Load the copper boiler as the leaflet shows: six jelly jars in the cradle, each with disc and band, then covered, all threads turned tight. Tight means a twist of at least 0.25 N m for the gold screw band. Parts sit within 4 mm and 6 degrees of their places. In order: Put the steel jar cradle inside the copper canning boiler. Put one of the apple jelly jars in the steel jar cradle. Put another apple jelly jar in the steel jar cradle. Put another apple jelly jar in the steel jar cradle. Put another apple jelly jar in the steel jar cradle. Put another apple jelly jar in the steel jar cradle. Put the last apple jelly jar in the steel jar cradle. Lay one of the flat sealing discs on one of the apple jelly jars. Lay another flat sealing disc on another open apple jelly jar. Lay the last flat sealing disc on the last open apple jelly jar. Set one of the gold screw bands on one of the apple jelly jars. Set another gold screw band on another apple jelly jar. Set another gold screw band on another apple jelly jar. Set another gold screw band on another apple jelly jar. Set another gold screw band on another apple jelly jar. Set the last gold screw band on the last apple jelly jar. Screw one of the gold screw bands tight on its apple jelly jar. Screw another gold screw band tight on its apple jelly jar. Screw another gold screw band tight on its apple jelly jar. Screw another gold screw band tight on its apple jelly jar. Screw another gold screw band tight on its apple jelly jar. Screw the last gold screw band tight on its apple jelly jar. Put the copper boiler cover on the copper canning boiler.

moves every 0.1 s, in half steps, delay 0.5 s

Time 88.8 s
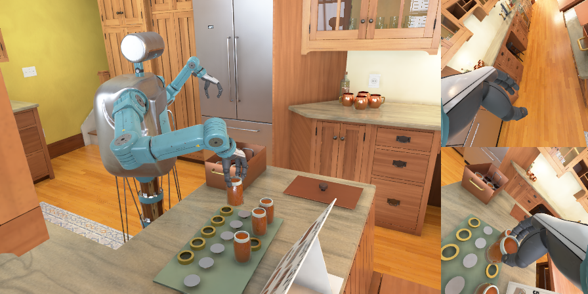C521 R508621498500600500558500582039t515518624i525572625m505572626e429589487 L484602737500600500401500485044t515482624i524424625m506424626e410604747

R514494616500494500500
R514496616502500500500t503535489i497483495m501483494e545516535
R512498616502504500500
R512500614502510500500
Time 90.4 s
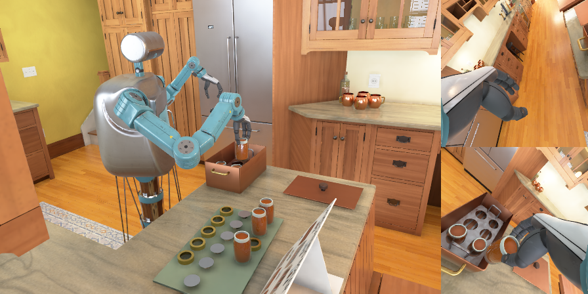C521 R520621593500600500560500580040t515518625i524572625m507572626e468606523 L484602737500600500401500485044t515482624i524424625m506424626e410603747

R502500508500504498500
R500500500
hold
hold
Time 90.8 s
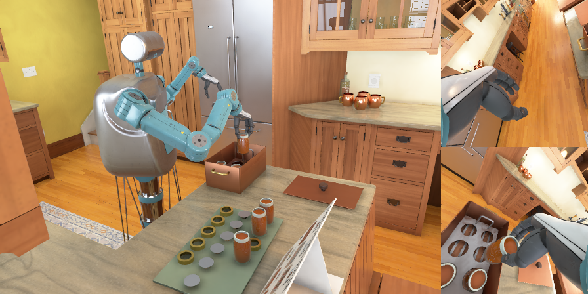C521 R522623615500600499578501563040t515518625i524572625m507572626e475607541 L484602737500600500401500485044t515482624i524424625m506424626e410603747

hold
R500520498
R500546498
R502574498498500500500
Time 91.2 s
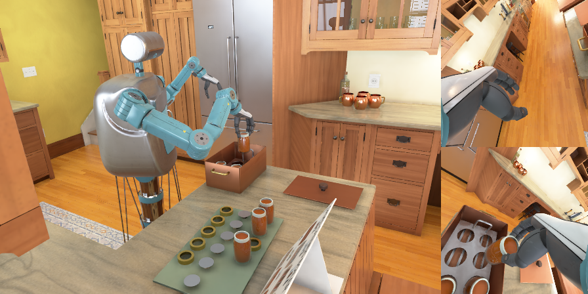C521 R523623618500600500581500558040t515518625i524572625m507572626e476607545 L484602737500600500401500485044t515482624i524424625m506424626e410604747

R502588498
R500590498
R500580498
R500566500
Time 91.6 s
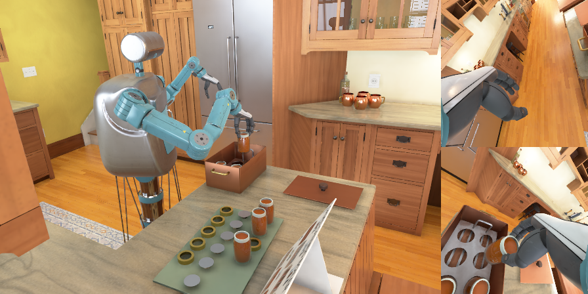C521 R523625619501600500581500559040t515518625i524572625m507572626e476608545 L484602737500600500401500485044t515482624i524424625m506424626e410604747

R500552500
R500542500
R498536500
R498520500
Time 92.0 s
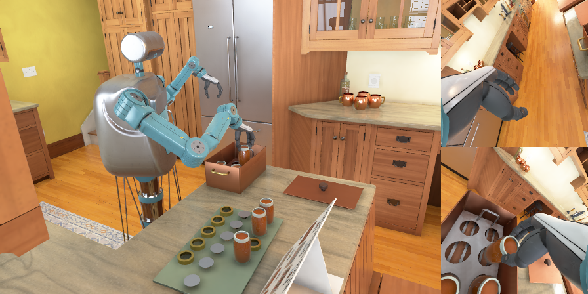C521 R523642618500600499581500559040t515518625i524572625m507572626e470616543 L485602737500600500401500485044t515482624i524424625m506424626e410604747

hold
hold
R500500500t503527493i498487497m499487496
Rt501509499i499496499m500496499
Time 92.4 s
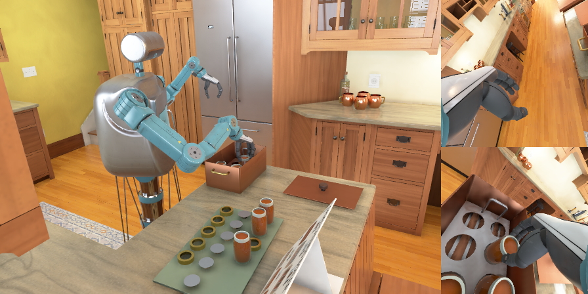C521 R523655618500600499581500559040t515518625i524572625m507572626e466621543 L485602737500600500401500485044t515482624i524424625m506424626e410604747

Rt500499500i500501500m500501500
Rt500499500i500501500
Rt500499500i500501500m500501500
Rt500498500i500502500m500502500
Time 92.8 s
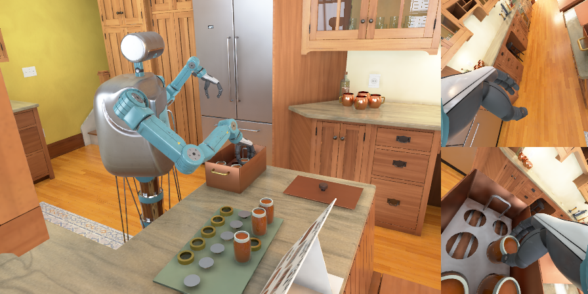C521 R523657618501600499581500559040t515518624i524572625m507572626e466622543 L484602737500600500401500485044t515482624i524424625m506424626e410604747

Rt500495500i500506500m500506500
Rt500494499i500509500m500510499
Rt500496500i500506500m500507499
Rt500499500i500502500m500503500
R500496500t500501500
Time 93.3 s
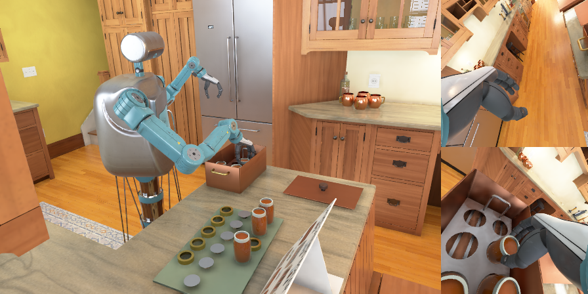C521 R523657618501600499581500559045t515515625i524575625m507574626e466622543 L484602737500600500401500485044t515482624i524424625m506424626e410604747

R500476498
R500452494t500499500i500502500m500502500
R499434472
R497432446
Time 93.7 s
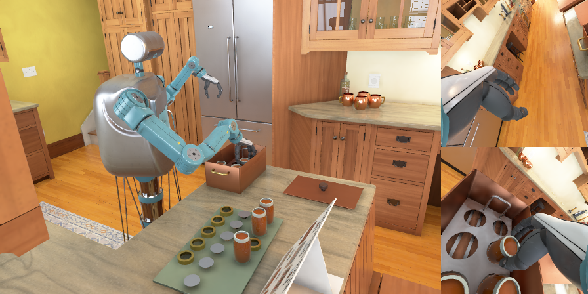C521 R523657618501600499581500559058t515510624i524583625m507583625e466622543 L484602737500600500401500485044t515482624i524424625m506424626e410604747

R496448418
R494472400500502500500
R492484392
R492488392500502502500e464476413
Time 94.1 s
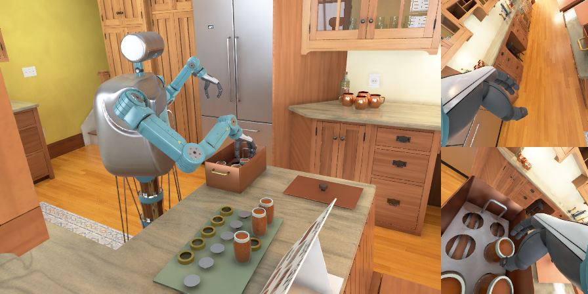C521 R523651617501600499581500559059t515510624i524583625m507584626e467620543 L484602737500600500401500485044t515482624i524424625m506424626e410604747

R492486392
R492488392500502502500
R492488392
R492490392500502500500
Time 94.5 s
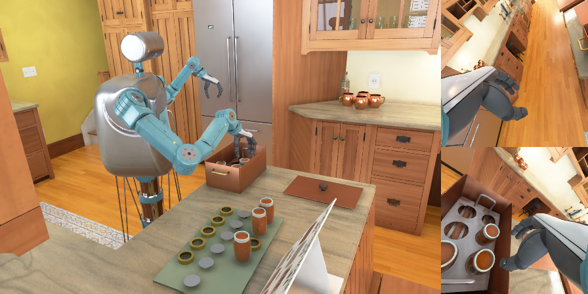C521 R522641599501600499581499558060t515509624i524584625m507585626e465616530 L484602737500600500401500486044t515482624i524424625m506424626e410604747

R494492392500504500500
R492496392
R492498390
R492500390
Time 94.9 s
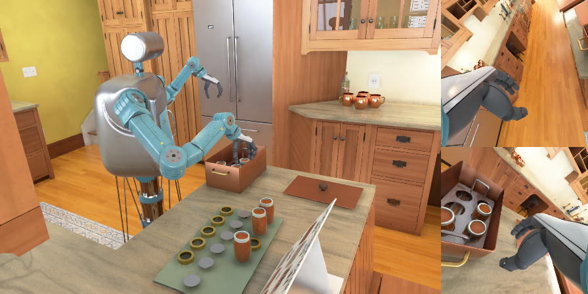C521 R519638574500600499582500557060t515509624i524584625m507585626e453609508 L484602737500600500401500485044t515482624i524424625m506424626e410604747

R494500392500502500500
R494502392
R492506390500504502500
R492508390
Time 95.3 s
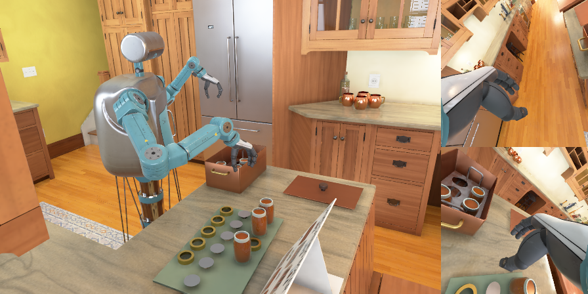C521 R518637554501600500583500556060t515509624i524584625m507585626e443604498 L484602737500600500401500485044t515482624i524424625m506424626e410604747

R492510392
R494512392500502500500
R494514392
R492516392498502500500
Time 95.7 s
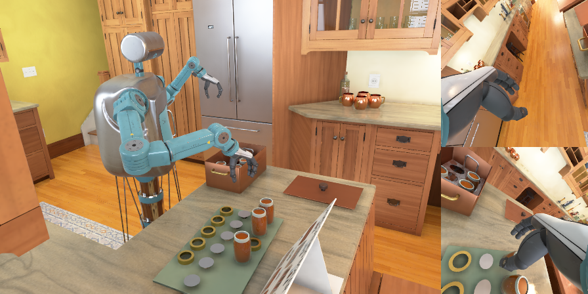C521 R516637531501600500584500555060t515509624i524584625m507585626e432594489 L484602737500600500401500485044t515482624i524424625m506424626e410604747

R492516392498502500500
R492516392
R492516396500502500500
R494516404
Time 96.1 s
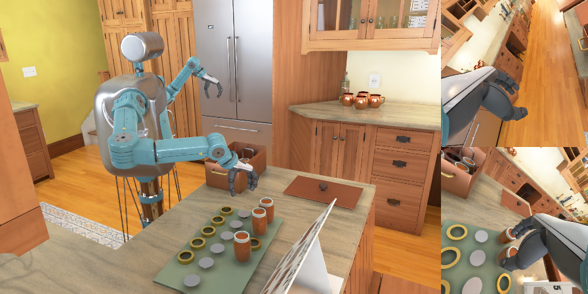C521 R514639508500600500585500553060t515509624i524584625m507585626e425587486 L484602737500600500401500485044t515482624i524424625m506424626e410604747

R496512422
R497508446
R499504472
hold
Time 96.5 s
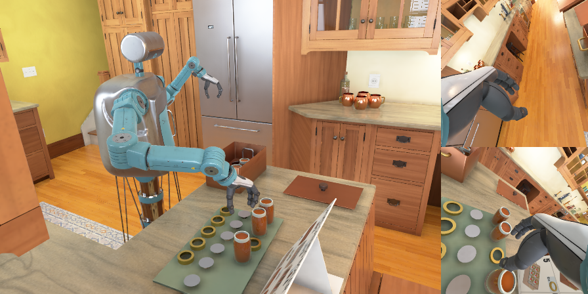C521 R512643485500600500585500553060t515509624i524584625m507585626e424587486 L484602737500600500401500485044t515482624i524424625m506424626e410604747

R500500498498502500500
hold
hold
R500516500
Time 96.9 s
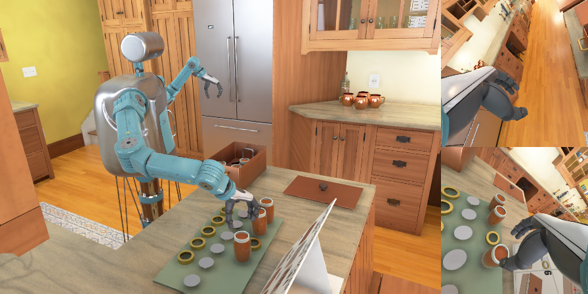C521 R511645471500600501585499552060t515509624i524584625m507585626e430591488 L484602737500600500401500485044t515482624i524424625m506424626e410604747

R500534500
R502546498
R502546498
R500540500
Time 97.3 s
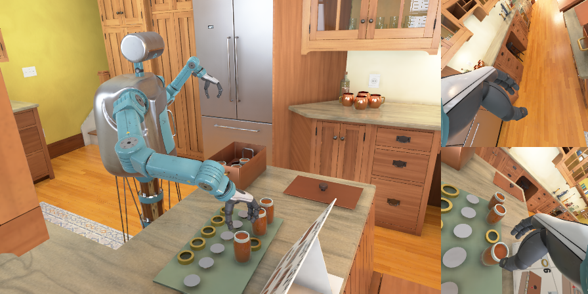C521 R511645470500600500586500551060t515509624i524584625m507585626e430591488 L484602737500600500401500485044t515482624i524424625m506424626e410604747

R500532500
R500518500
hold
hold
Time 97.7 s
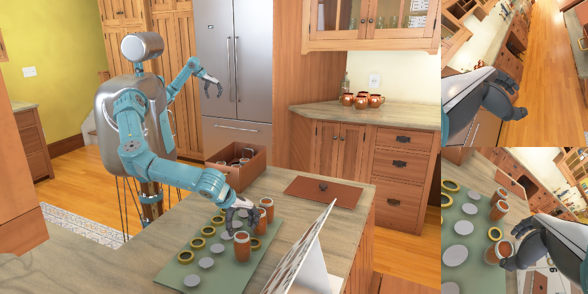C521 R511653470500600500586500551060t515509624i524584625m507585626e432595490 L484602737500600500401500485044t515482624i524424625m506424626e410604747

Rt500503500i500497500m500497500
Rt500505500i500495500m500495500
Rt500505500i500495500m500495500
Rt500505500i500495500m500494500
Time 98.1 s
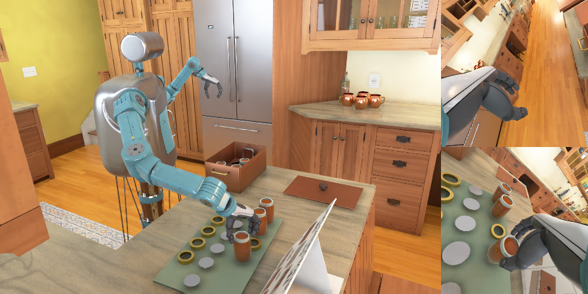C521 R511658470500600500586500551060t515509624i524584625m507585626e433597491 L484602737500600500401500485044t515482624i524424625m506424626e410604747

Rt500504500i500495500m500494500
Rt500504500i500495500m500494500
Rt500504500i500495500m500494500
Rt500499500i500499500m500499500
Rt501512498i499494499m499494498
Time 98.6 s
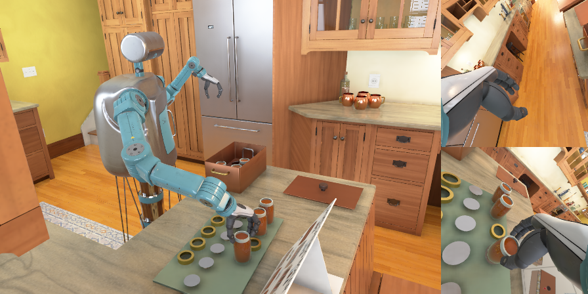C521 R511658470500600500586500551051t515514624i524579625m507580626e433597491 L484602737500600500401500485044t515482624i524424625m506424626e410604747

Rt502525495i498489498m499488496
Rt503534490i498484496m499484494
Ri498484496
R500500500t503534490i498482496m500482494
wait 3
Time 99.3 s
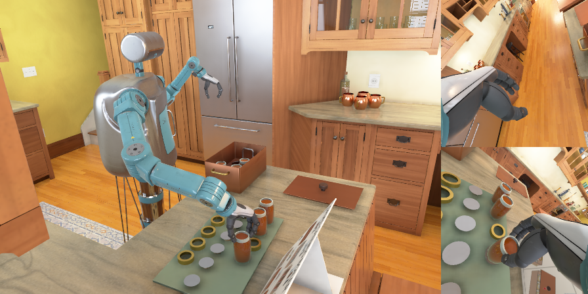C521 R511658470500600500586500551040t515519624i524574625m506574625e433597491 L484602737500600500401500485044t515482624i524424625m506424626e410604747

R500476500
R500450506500498500500e486470484
R499426526500494500500
R497420552500490500500
R494434580502484500500
R494454598502478500500
R494468606502476500500
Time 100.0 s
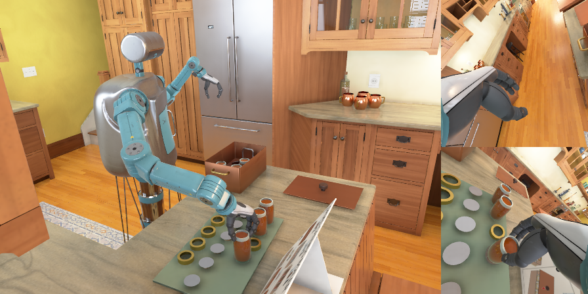C521 R511655470500600500586500551040t515519625i524573625m506573625e432597491 L485602737500600500401500485044t515482624i524424625m506424626e410604747

R496470608502476500500
R494470608502476500500
R494470606500478500500
R494472606500478500500
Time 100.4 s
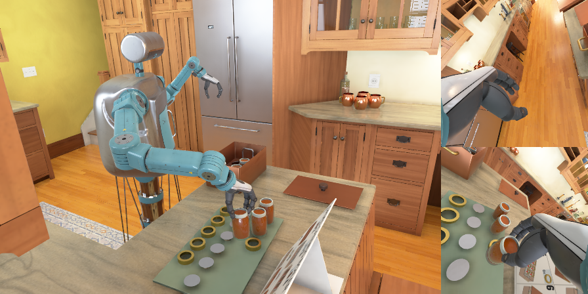C521 R511641482500600499581500559040t515519625i524573625m506573625e426588486 L484602737500600500401500485044t515482624i524424625m506424626e410604747

R496472608502480500500
R496474608502482500500
R494476608502486500500t502534489
R494478608502490500500
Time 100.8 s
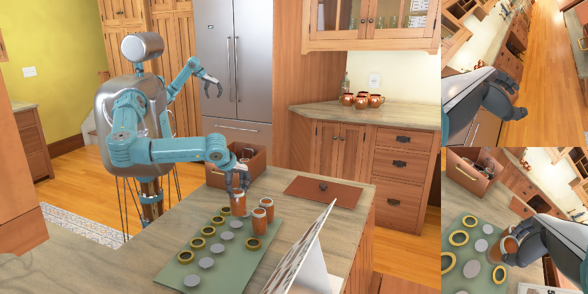C521 R510635505500600499569501572040t515519625i524573625m506573625e424585485 L484602737500600500401500485044t515482624i524424625m506424626e410604747

R494480608502492500500e542524521
R494482610
R496482610
R494486610500504500500
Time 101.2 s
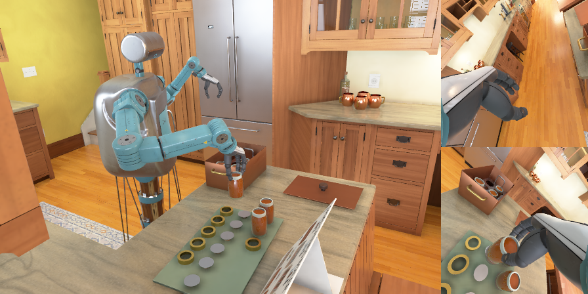C521 R509630527500600499559501581040t515519625i524573625m506573625e428589487 L484602737500600500401500485044t515482624i524424625m506424626e410604747

R494488610500506500500
R494490610502510498500
R494490610502512498500
R494492610500516500500
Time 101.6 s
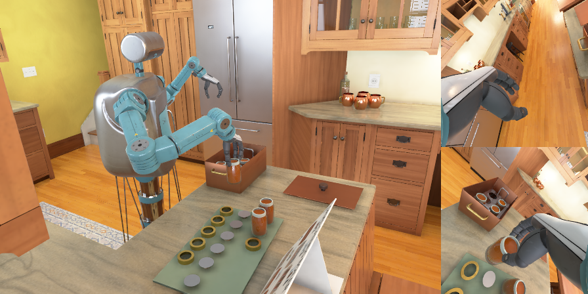C521 R508626550500600500555500583039t515519624i524573625m506573625e437595491 L484602737500600500401500485044t515482624i524424625m506424626e410604747

R494494610500520500500
R494496610502522500500
R494498610502522500500
R494496610500524500500
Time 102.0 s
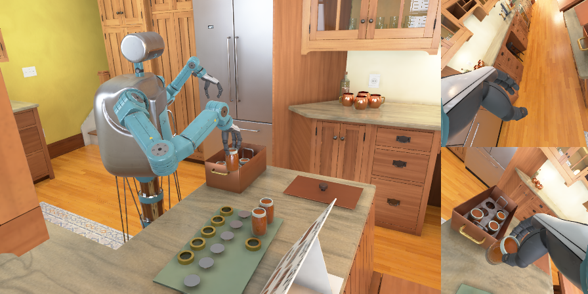C521 R507624573500600500560500580039t515519624i524573625m506573625e449601501 L484602737500600500401500485044t515482624i524424625m506424626e410604747

R494496610500524500500
R494498606500522498500
R494498598500522498500
R494498580500518498500
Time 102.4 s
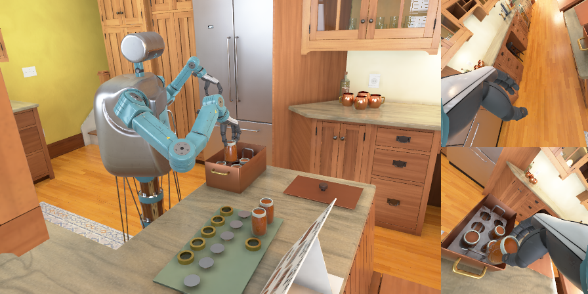C521 R506623599500600500572500569039t515519624i524573625m506573625e466607521 L484602737500600500401500485044t515482624i524424625m506424626e410604747

R495496556502512500500e517488552
R497498528e510486522
hold
R500498500
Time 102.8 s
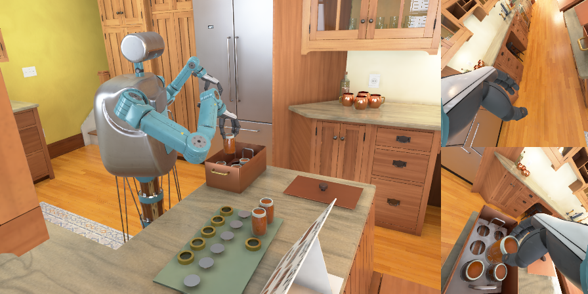C521 R505623619500600499581500558039t515519624i524573625m506573625e474608538 L485602737500600500401500485044t515482624i524424625m506424626e410604747

hold
hold
R500522500
R500548500
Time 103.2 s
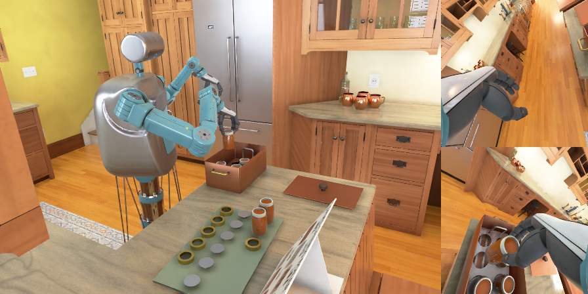C521 R505623629500600500586500551039t515519624i524573625m506573625e478607551 L485602737500600500401500485044t515482624i524424625m506424626e410604747

R500574498
R500586498502500500500
R498590500
R498582500
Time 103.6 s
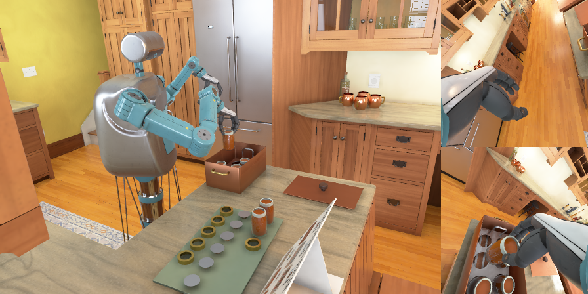C521 R505623629500600500586500552039t515519624i524573625m506573625e478607550 L484602737500600500401500485044t515482624i524424625m506424626e410604747

R498566500
R500552500e486516492
R500542500e490512494
R500536498e490510496
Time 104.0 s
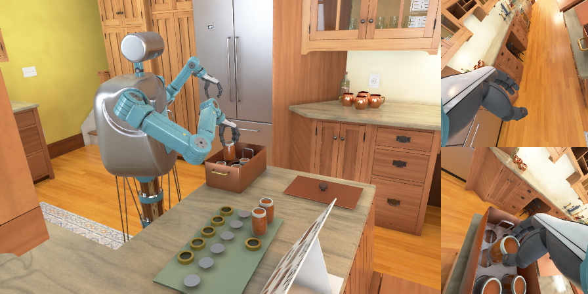C521 R505640629500600501586500552039t515519624i524573625m506573625e473614548 L484602737500600500401500485044t515482624i524424625m506424626e410604747

R500520500
hold
hold
hold
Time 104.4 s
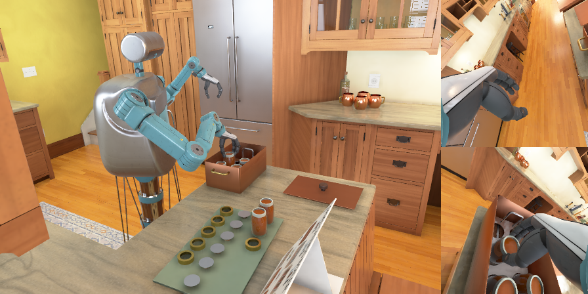C521 R504653629500600501586500552039t515519624i524573625m506573625e468620546 L484602737500600500401500485044t515482624i524424625m506424626e410604747

R500502500t502518496i499491498m500491498
Rt501500500i500499500m500499500
Rt500499500i500501500m500501500
Rt500499500i500502500m500502500
Rt500499500i500502500m500502500
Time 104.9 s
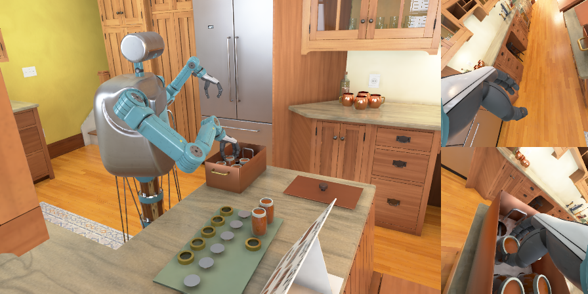C521 R505657629500600501586500552040t514519624i524573625m506573625e467621545 L484602737500600500401500485044t515482624i524424625m506424626e410604747

Rt500498500i500503500m500503500
Rt500493500i500508500m500508500
Rt500494500i499506500m500507500
Rt501497500m500504500
hold
R500486498
R500462498
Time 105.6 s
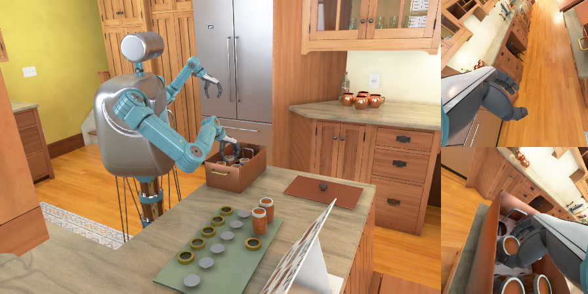C521 R504657629500600501586500552046t514515624i525576626m506577626e467621545 L484602737500600500401500485044t515482624i524424625m506424626e410604747

R504440484t500498500i500503500m500502500
R509428460
R513436430
R518458408
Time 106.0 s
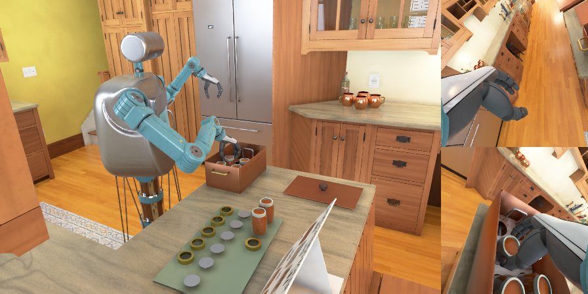C521 R504657629500600501586500552057t515511624i524582626m506583626e466621545 L484602737500600500401500485044t515482624i524424625m506424626e410604747

R520478394e482472408
R522484392
R522484392
R522486392
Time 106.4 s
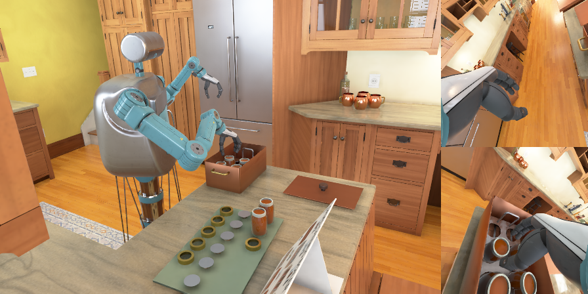C521 R505646625500600501586499552060t515509625i524584626m506584626e469617542 L484602737500600500401500485044t515482624i524424625m506424626e410604747

R520488392
R522492392
R522494390
R522496390498502500500
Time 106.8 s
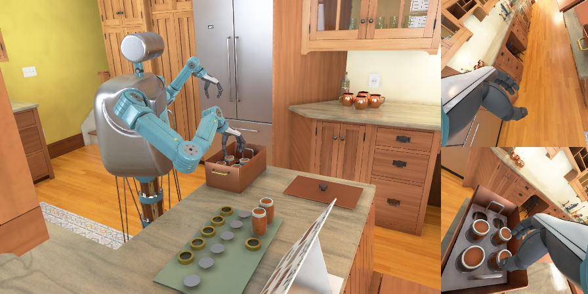C521 R510639602500600501586499552061t515509625i524585626m506585626e463610520 L484602737500600500401500486044t515482624i524424625m506424626e410604747

R522500390
R522504390
R522508392
R522510392
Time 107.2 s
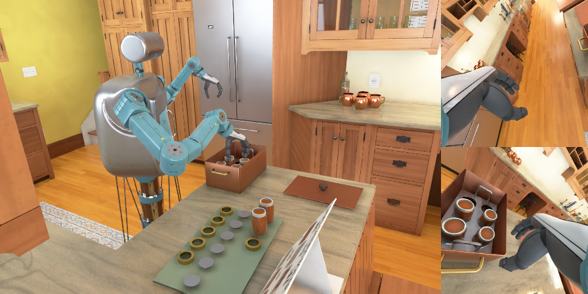C521 R513637582500600501585499552061t515509625i524585626m506585626e456605507 L484602737500600500401500485044t515482624i524424625m506424626e410604747

R522512392
R522514390
R522518392e480478486
R522520392
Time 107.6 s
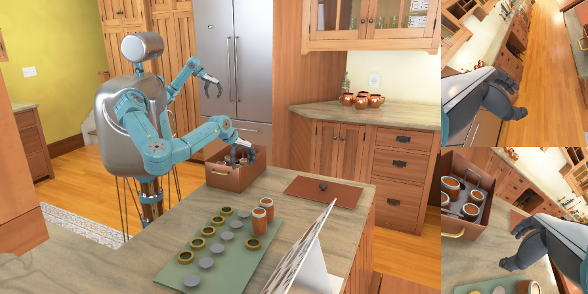C521 R518637559500600501586500551061t515509625i524585626m506585626e445598496 L484602737500600500401500485044t515482624i524424625m506424626e410604747

R520518394
R520518398
R518516412
R513512434
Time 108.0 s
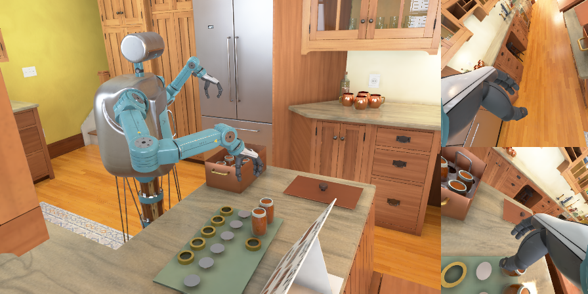C521 R522639536500600501586500551061t515509625i524585626m506585626e438593491 L484602737500600500401500485044t515482624i524424625m506424626e410604747

R507506460
R502502482
hold
hold
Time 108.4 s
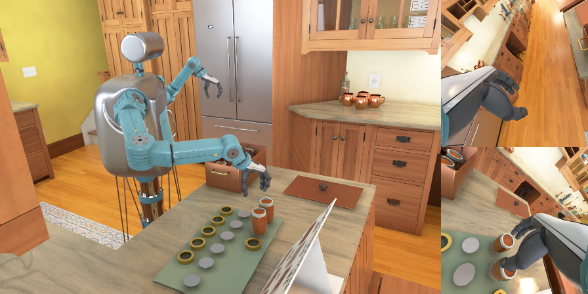C521 R526643513500600501586500551061t515509625i524585626m506585626e436591490 L484602737500600500401500485044t515482624i524424625m506424626e410604747

hold
R502518500498500498500
R504536500
R502546502
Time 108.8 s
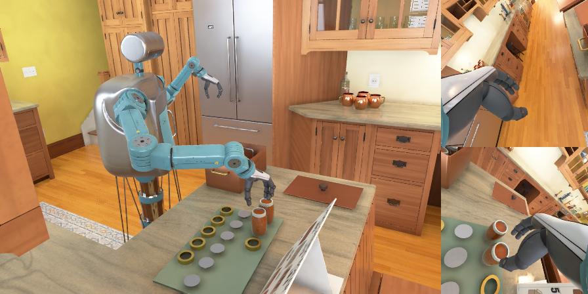C521 R528645504500600501586500551061t515509625i524585626m506585626e438592491 L484602737500600500401500485044t515482624i524424625m506424626e410604747

R502544502
R502540500
R500534500
R500520500
